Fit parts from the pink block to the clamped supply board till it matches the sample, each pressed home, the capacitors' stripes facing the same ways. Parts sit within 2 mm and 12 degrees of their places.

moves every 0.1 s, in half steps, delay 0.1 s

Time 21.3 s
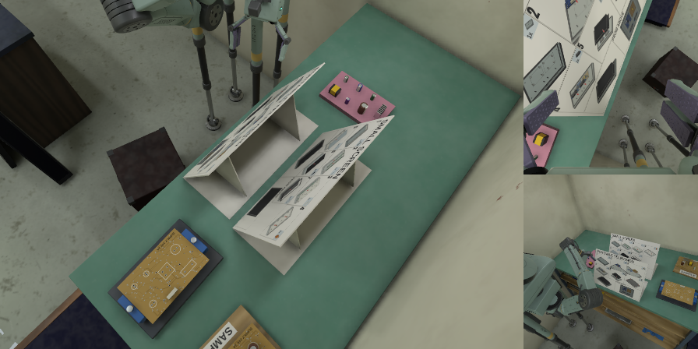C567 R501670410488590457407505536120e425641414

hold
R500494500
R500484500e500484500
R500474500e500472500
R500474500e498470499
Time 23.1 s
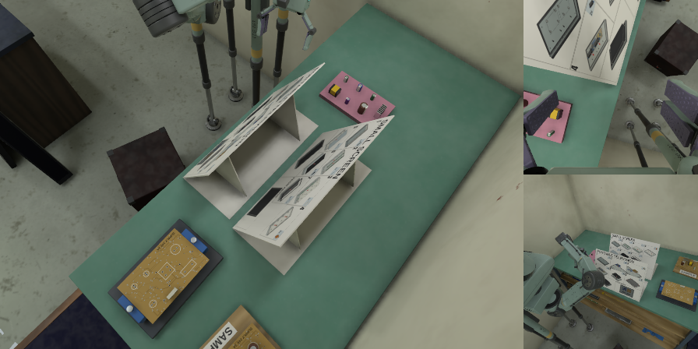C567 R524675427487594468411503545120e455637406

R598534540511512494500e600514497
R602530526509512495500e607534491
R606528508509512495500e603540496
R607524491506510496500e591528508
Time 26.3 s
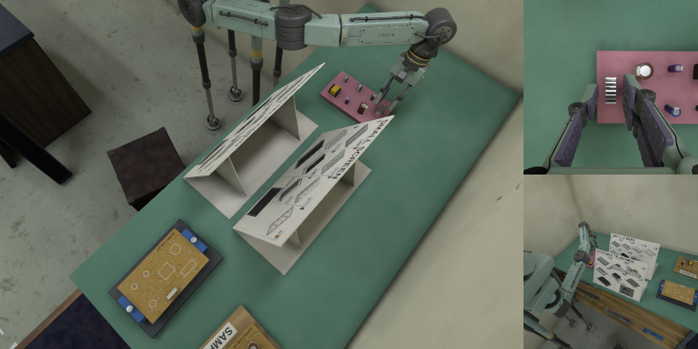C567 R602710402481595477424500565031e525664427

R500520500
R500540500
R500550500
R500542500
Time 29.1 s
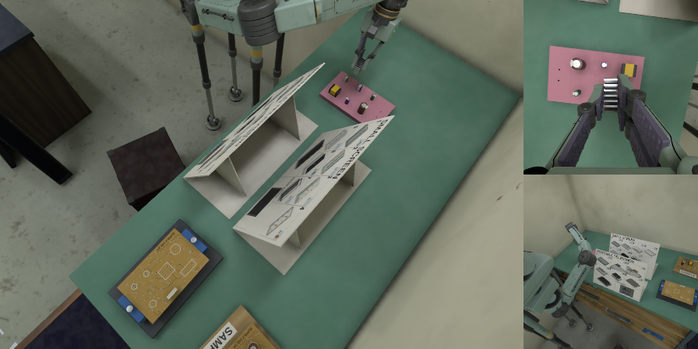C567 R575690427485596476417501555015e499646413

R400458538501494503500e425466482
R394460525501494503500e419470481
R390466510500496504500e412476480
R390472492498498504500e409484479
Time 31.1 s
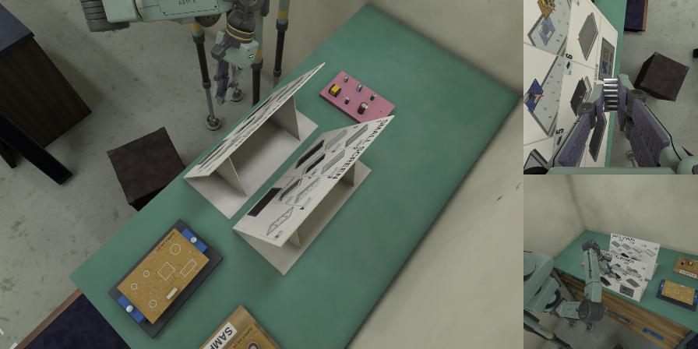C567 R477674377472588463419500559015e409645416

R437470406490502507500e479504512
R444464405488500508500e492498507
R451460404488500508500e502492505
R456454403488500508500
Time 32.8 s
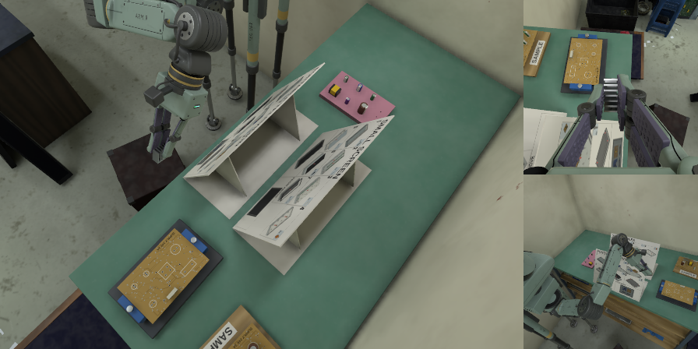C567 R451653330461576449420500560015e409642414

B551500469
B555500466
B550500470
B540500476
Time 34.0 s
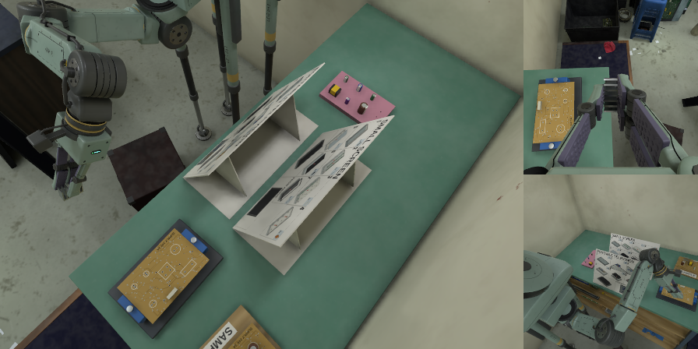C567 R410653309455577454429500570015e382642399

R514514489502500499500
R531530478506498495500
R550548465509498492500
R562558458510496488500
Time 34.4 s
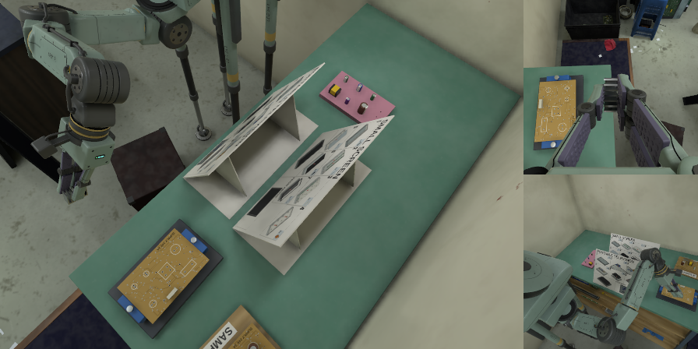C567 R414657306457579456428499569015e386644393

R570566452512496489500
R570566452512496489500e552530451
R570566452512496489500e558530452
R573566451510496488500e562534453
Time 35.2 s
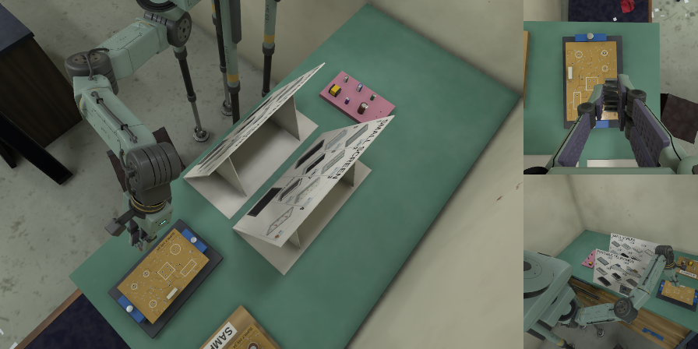C567 R444686286473592470425499566015e412659373

R551556467507496492500
R541544474506498493500
R530536482504498495500
R527538485504498495500
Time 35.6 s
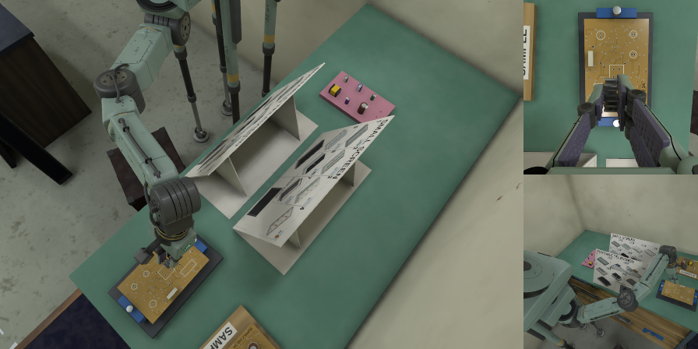C567 R454697279479595475424500564015e424665369

R521544492
R515544498502500499500
R510544503
R505540504e484516499
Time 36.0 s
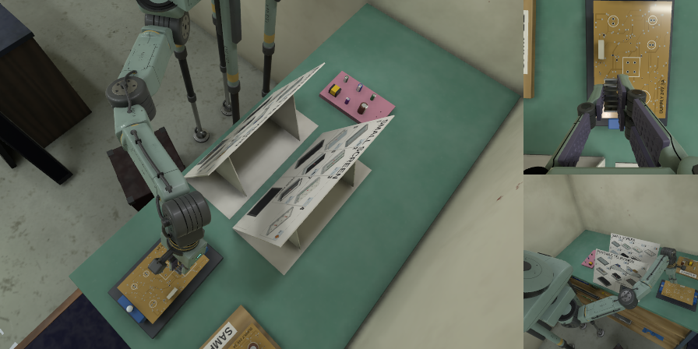C567 R458706278480595477423500564015e426670368

R503526503e487506500
hold
hold
hold
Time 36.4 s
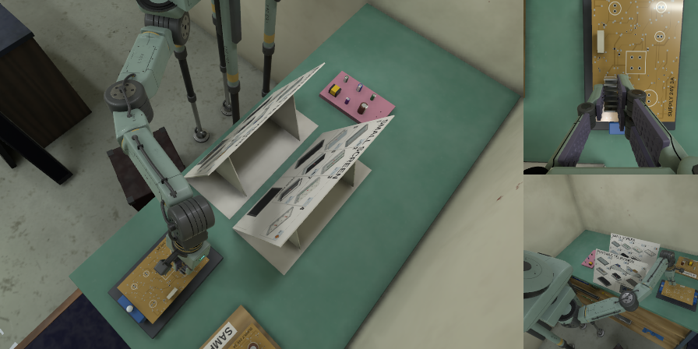C567 R459710278481595477423500564015e424671367

R498504499
R498508499
R500510500
R500512500
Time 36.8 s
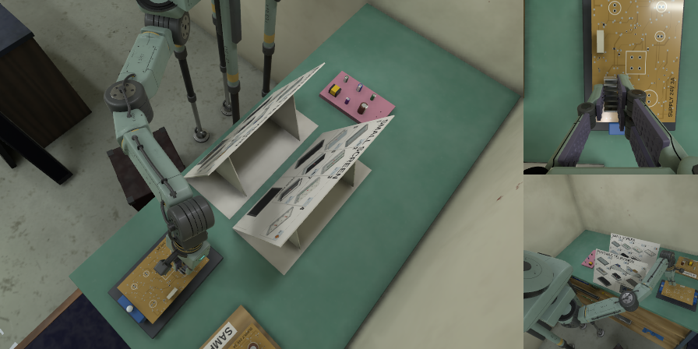C567 R459711278481595477423500564015e424672367

R500514500
R498516499
R498518499
R499524498
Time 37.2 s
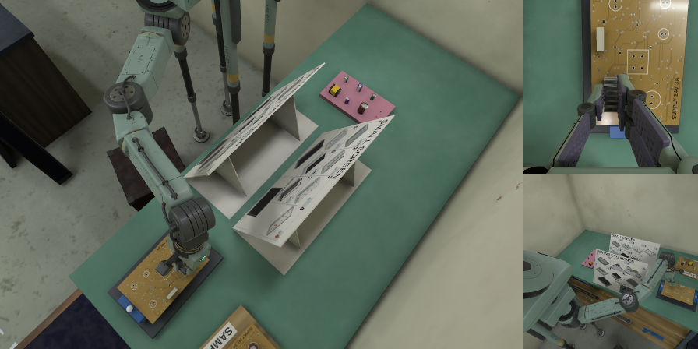C567 R459713278481595476423500564015e422673367

hold
R499524498
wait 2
R499528498
R499532498
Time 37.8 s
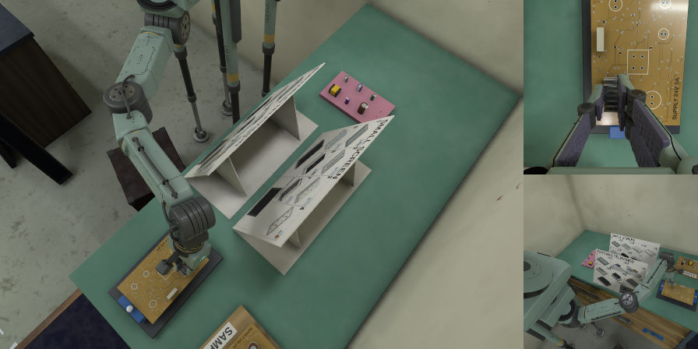C567 R459713278481595476423501564015e423673367

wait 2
R499532498
hold
R499530498
R498520499
R498508499
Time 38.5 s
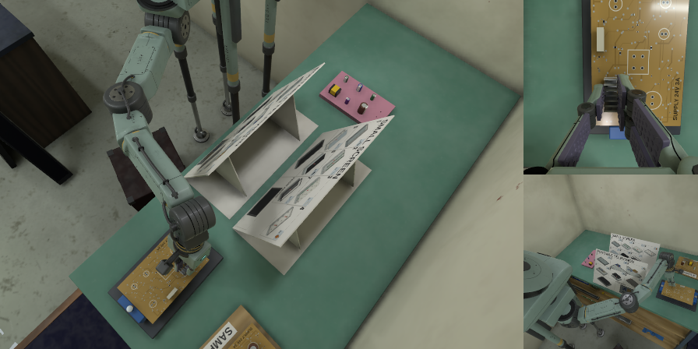C567 R459714278481595476423501564015e423673367

R500502500
R500496500
hold
hold
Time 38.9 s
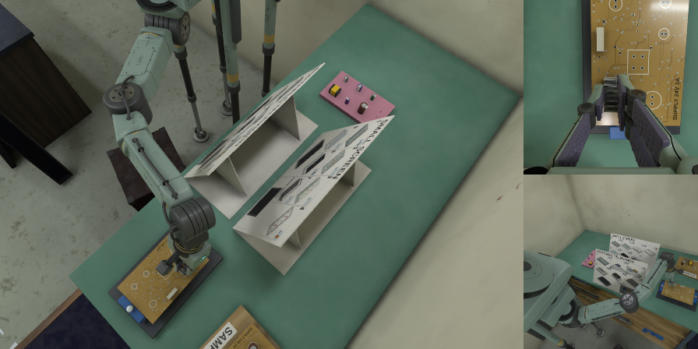C567 R459714278480595476423500564015e423673367

R500498500500500500511
hold
R500500500
hold
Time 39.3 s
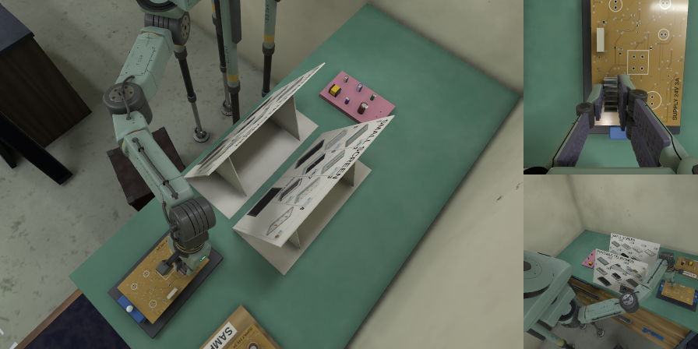C567 R459713278480595476423500564024e423673367

hold
hold
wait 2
R499478502
R499450504500498500500
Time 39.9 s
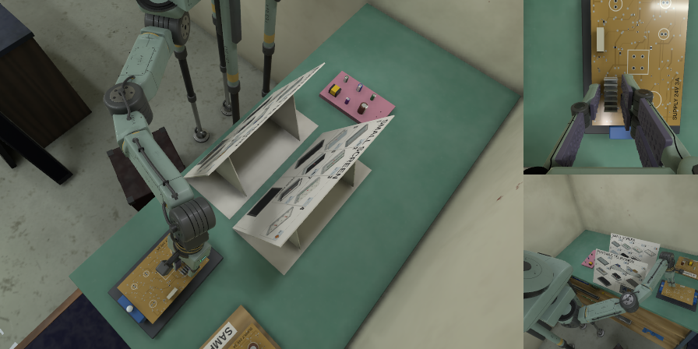C567 R459713278480595477423500564026e423673367

R496420513498494501500
R492406529494490505517e472448517
R486398542490484507500e447442524
R483396549489482509500e440442533
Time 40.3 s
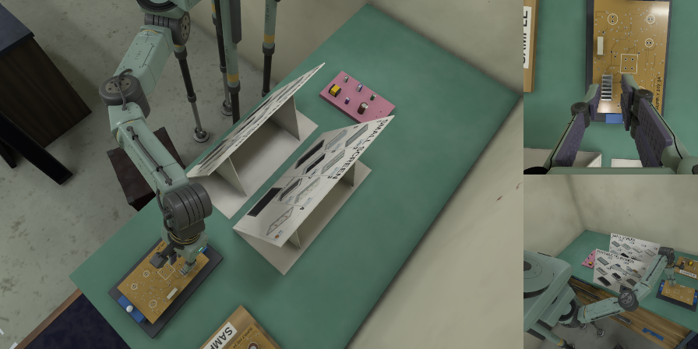C567 R458696282480594473420500560028e418663371

R484400554487480509500
R489402557487478509500
R496406563487476509500
R505408568486474506500e453452540
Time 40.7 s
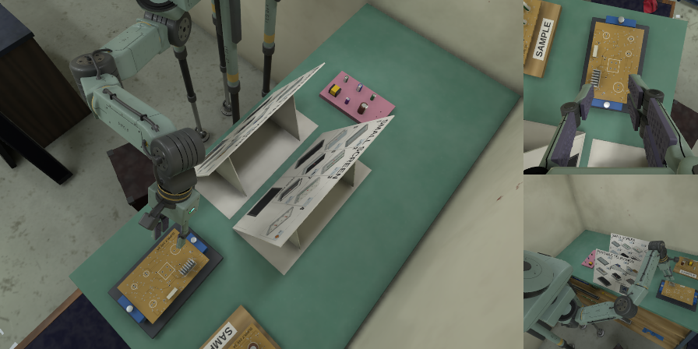C567 R455675294479589460411500547043e406652378

R515416571486474506500
R524420574486472506500
R537426580486470504500
R547434581489470503500e481470530
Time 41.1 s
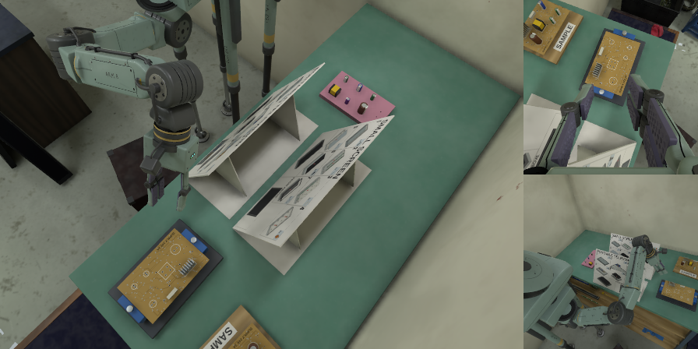C567 R458657309484583446404500528043e398644386

R559446582489468503500e491474522
R568456580489470501500e500480515
R575468578490470499500e506486508
R581476578492470500500e520500489
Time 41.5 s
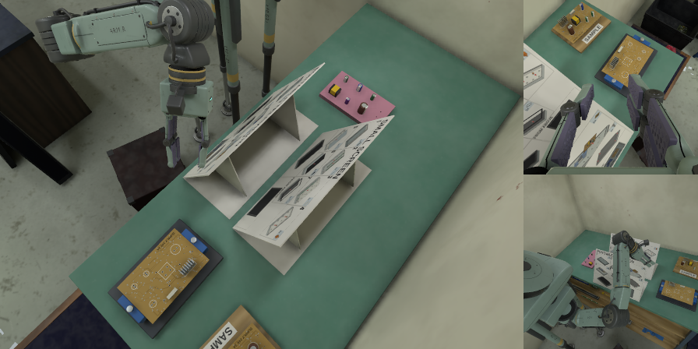C567 R471646327496577437400500506043e397640390

R588484578494470500500e535514473
R589492574494472498500
R592500571494474498500
R592502569494474498500
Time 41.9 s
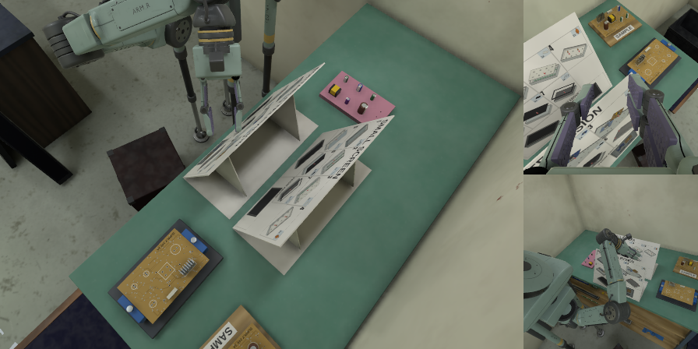C567 R489643343510574433401500485043e404641386

R597506568496474499500
R595510567496474499500e560502480
R597512568496474499500e571512473
R593512567497474497500
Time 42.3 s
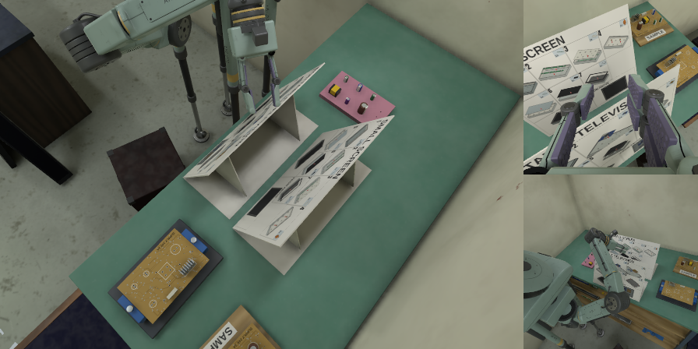C567 R509645358523571433405499467043e417641382

R595512567497474497500
R595510567497474497500e582514484
R595510567497476497500e586518486
R593512565499476498500
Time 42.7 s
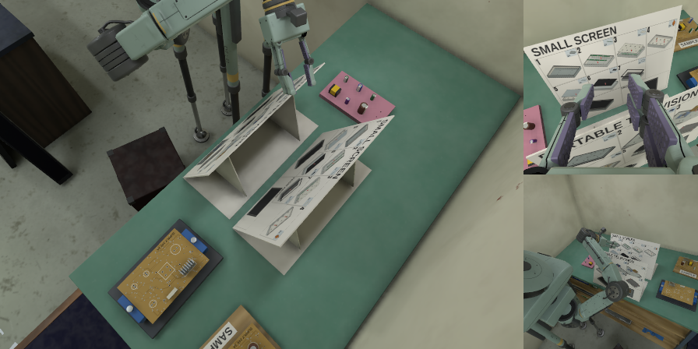C567 R529647372536569437413500451043e433643379

R594514569497474497500e582514497
R592516571497474497500e587526496
R590524568498476499500e582522503
R590526570500476500500
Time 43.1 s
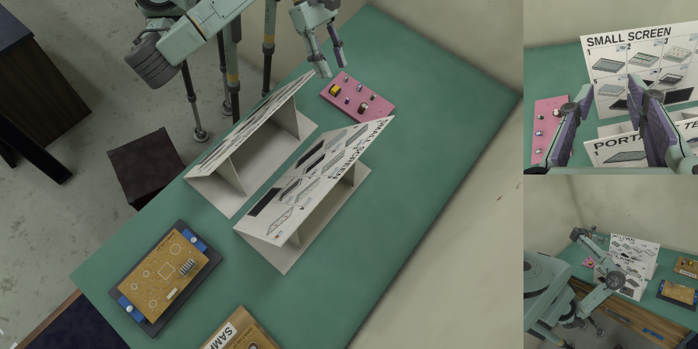C567 R549650386547567443423500436043e451646379

R585532573502476501500
R581540574502478501500e576530510
R573550571503480503500e581544509
R565562571507482506500
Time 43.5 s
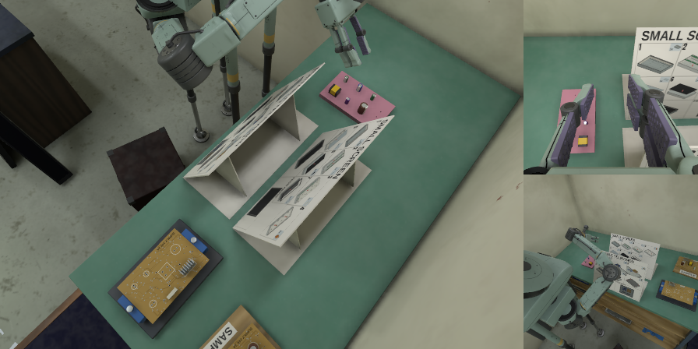C567 R567658402555568452434499424043e468651382

R543576565510488509500
R524592559513492514500
R500600544514500517500e527532502
R480606534515504519500e512528495
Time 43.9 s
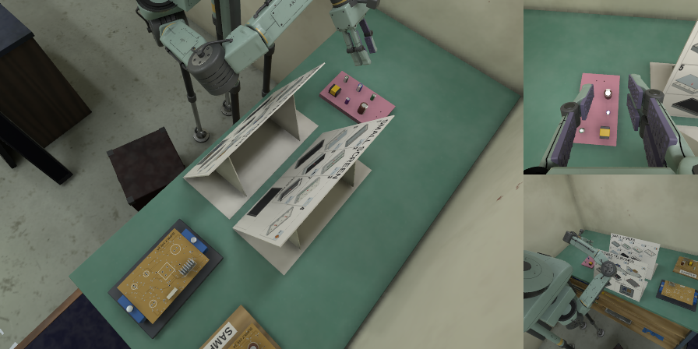C567 R575675415552576461440500420043e478659384

R469604528515508519500e507530492
R467604528517508520500e509540490
R472592523514506517500e510540493
R478578517513506514500e507538492
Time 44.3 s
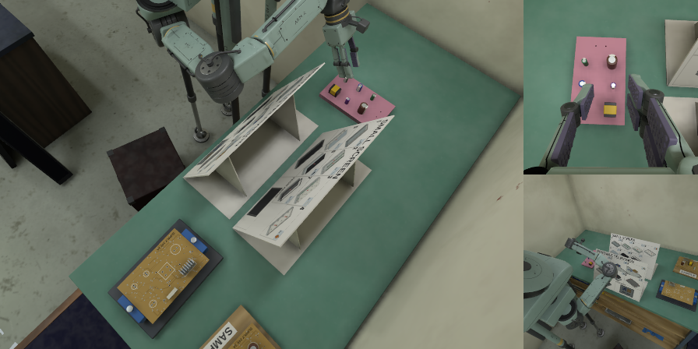C567 R569697421539586468436500423043e479666382

R486560511508504509500
R492550506505502506500
R498528501
R500510500
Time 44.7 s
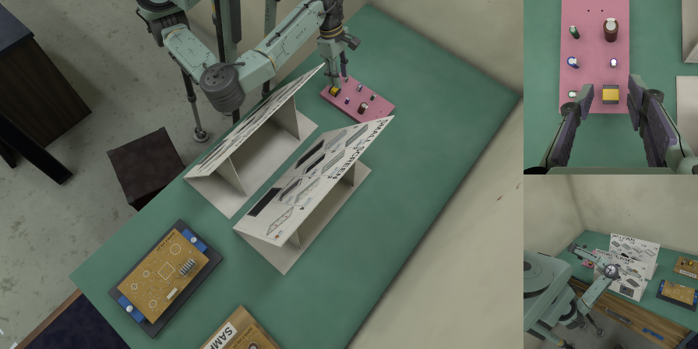C567 R566710423533590471434500425043e480672381

R500500500
hold
hold
hold
R500520500
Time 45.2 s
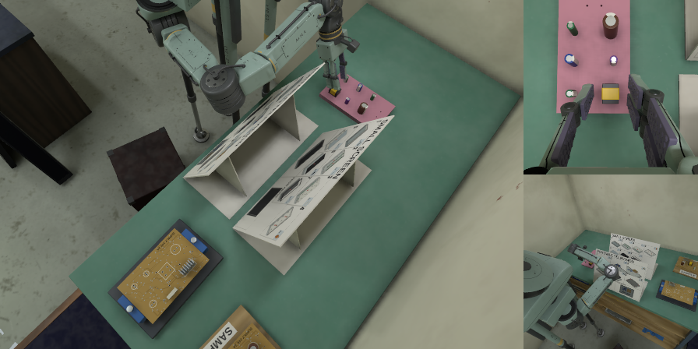C567 R566710423533590471434500425043e480672381

R500540500
R502548501
R500544500
R500528500
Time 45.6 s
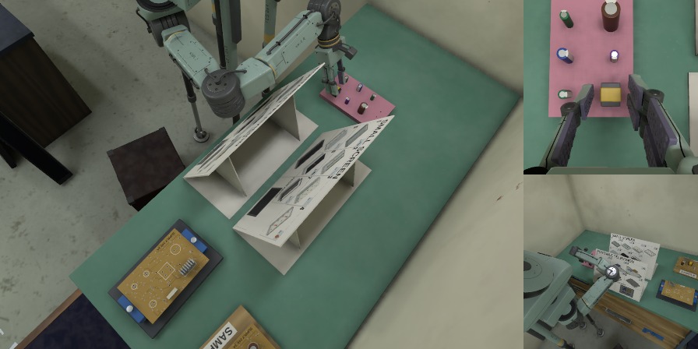C567 R566719423533590471434500425043e480676380

hold
hold
R500498500500500500460
R500500500500500500460
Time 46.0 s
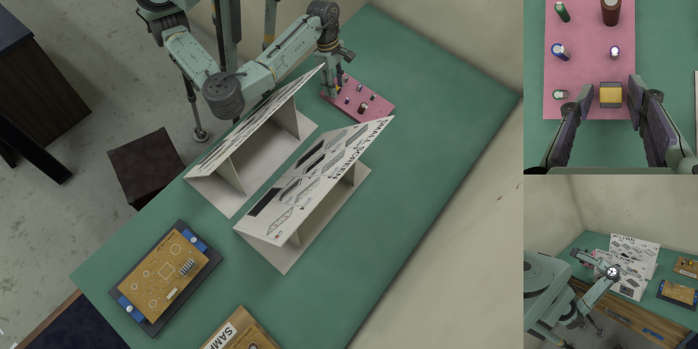C567 R566720423533590471434500425042e480677380

R500500500500500500460
R500500500500500500463
hold
hold
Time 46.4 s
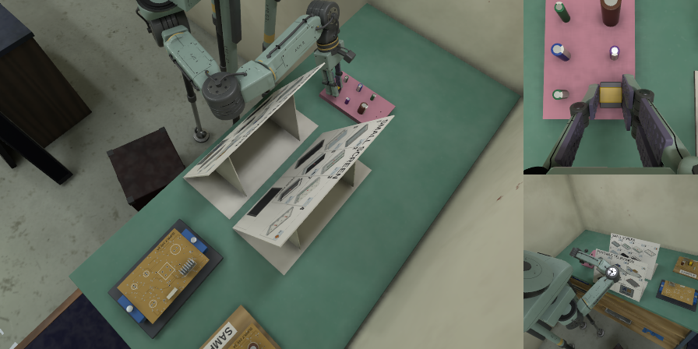C567 R566720423533590471434500425027e480677380

hold
hold
hold
hold
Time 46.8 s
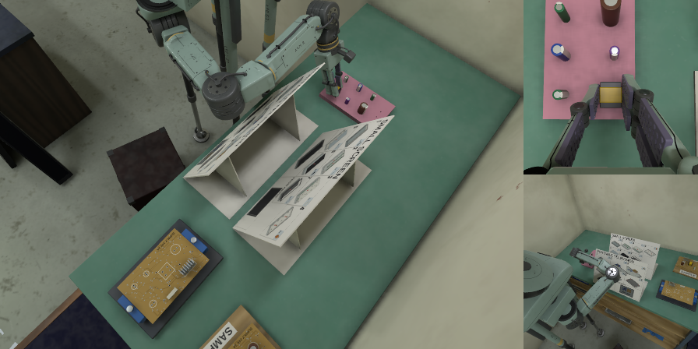C567 R566720423533590471434500425027e480677380

R500478500
R497452503e500470506
R482426511501508502500e504454514
R467412520503518505500e497428518
